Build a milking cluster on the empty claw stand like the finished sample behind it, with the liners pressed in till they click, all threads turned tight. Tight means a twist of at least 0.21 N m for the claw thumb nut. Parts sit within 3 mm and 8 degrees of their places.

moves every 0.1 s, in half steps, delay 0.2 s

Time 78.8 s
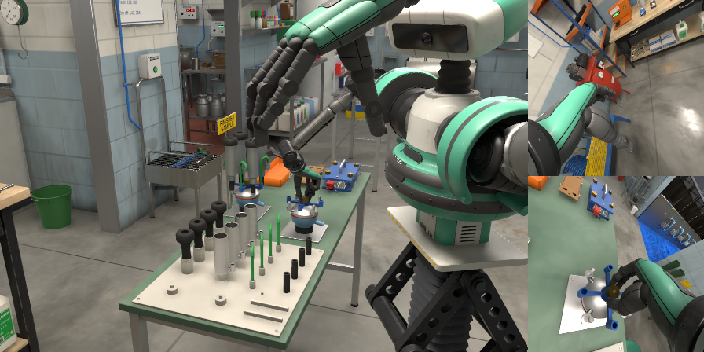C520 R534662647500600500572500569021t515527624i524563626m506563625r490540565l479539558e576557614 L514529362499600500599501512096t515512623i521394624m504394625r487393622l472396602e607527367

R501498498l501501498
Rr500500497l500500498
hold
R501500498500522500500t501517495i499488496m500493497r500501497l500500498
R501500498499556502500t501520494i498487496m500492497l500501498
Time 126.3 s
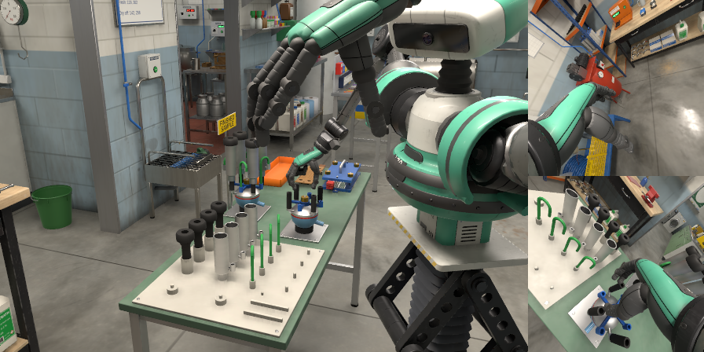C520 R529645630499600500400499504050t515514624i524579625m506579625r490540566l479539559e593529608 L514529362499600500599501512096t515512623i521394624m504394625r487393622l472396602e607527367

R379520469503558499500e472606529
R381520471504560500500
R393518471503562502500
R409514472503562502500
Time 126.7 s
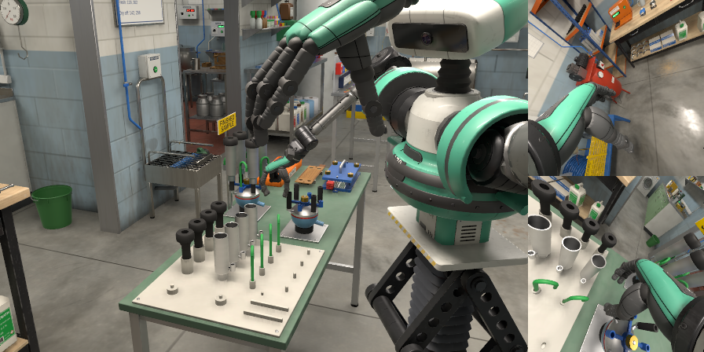C520 R505649624501600499410501544050t515514624i524579625m506579625r490540566l479539559e592547614 L514529362499600500599501512096t515512623i521394624m504394625r487393622l472396602e607527367

R444510480503544502500
R477504492
R497500501502504501500
hold
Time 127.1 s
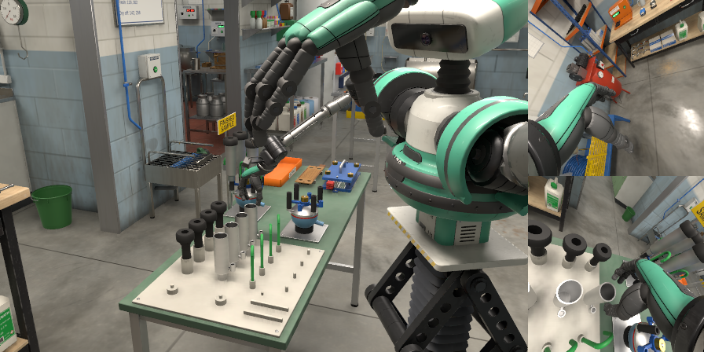C520 R487652619500600500435500576050t515514624i524579625m506579625r490540566l479539559e576560614 L513529362499600500599501512096t515512623i521394624m504394625r487393622l472396602e607527367

hold
R498508499
R497518498
R498526499
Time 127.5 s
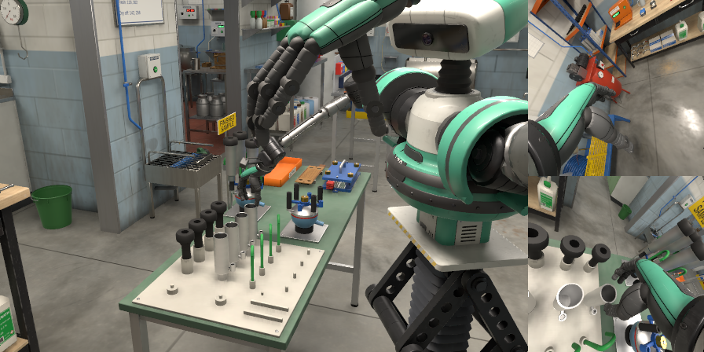C520 R486652619499600500436499577050t515514624i524579625m506579625r490540566l479539559e575561614 L514529362499600500599501512096t515512623i521394624m504394625r487393622l472396602e607527367

R500532500
R501530498
R501522498
R500512500
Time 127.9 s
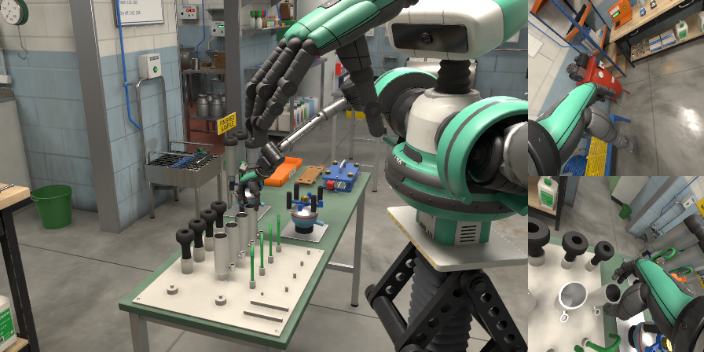C520 R486657619500600500436500577050t515514624i524579625m506579625r490540566l479539559e573563614 L514529362499600500599501512096t515512623i521394624m504394625r487393622l472396602e607527367

hold
hold
hold
Rt500504500i500496500m500496500
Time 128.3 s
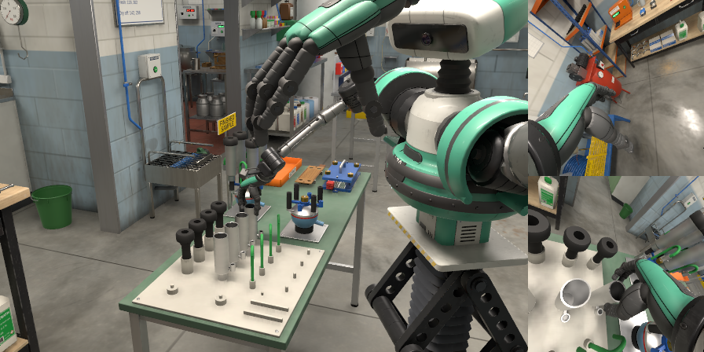C520 R486661619500600500436500577050t515514624i524579625m506579625r490540566l479539559e571564614 L514529362499600500599501512096t515512623i521394624m504394625r487393622l472396602e607527367

Rt500505500i500495500m500495500
Rt500505500i500495500m500495500
Rt500504500i500495500m500495500
Rt500504500i500495500m500495500
Rt500499500i500495500m500500499
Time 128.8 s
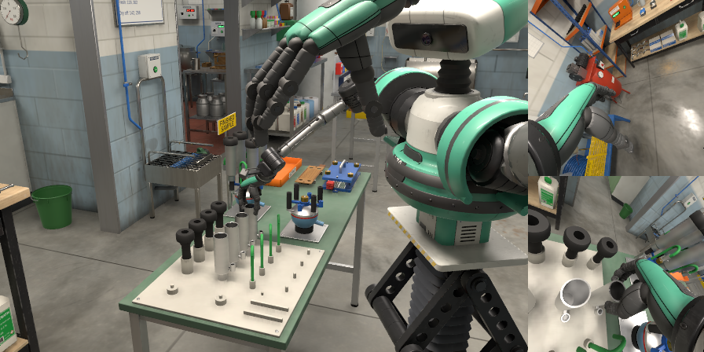C520 R486661619500600500436500577041t515518624i524574625m506574625r490540566l479539559e571564614 L514529362499600500599501512096t515512623i521394624m504394625r487393622l472396602e607527367

Rt500507499i500498500m500497499
Rt501518496i499494498m500492497r500500497l500500498
Rt502526494i499491498m499488497l501500497
Rt502520496i499491498m499490497r500500497
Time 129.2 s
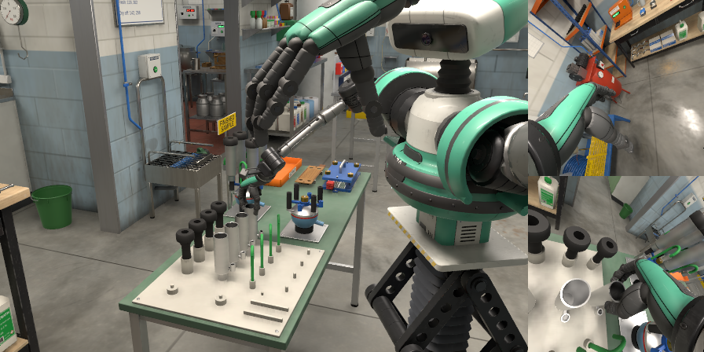C520 R486661619500600500436500577038t515519624i524571626m506573625r490540566l479539559e571564614 L514529362499600500599501512096t515512623i521394624m504394625r487393622l472396602e607527367

R500490500500498500500t502520496i499490498m500489497r500500497l501501497
R500464500500496500500t501520495m500488497r500500497
R499432502500488500500t501522494i499489497r500500497l500500498
R501402503498468499500t502525493i498488497m499487496r500500497l500500498
